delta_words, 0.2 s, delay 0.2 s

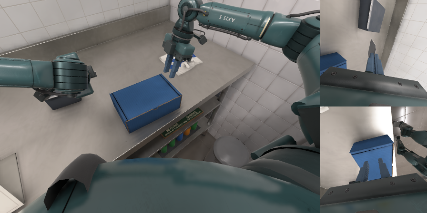R 35 358 456, -25 95 -16, 52 0 -85, 28. L -262 319 385, -39 59 71, -28 -81 52, 0. Base. Head -24 51. Camera 508, 0 78 63, 100 0 0

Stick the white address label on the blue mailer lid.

R left 1 up 1 away 3 tipnear 1 tipleft 2 L right 96 down 1 away 4 ccw 1 open 3 B500500500
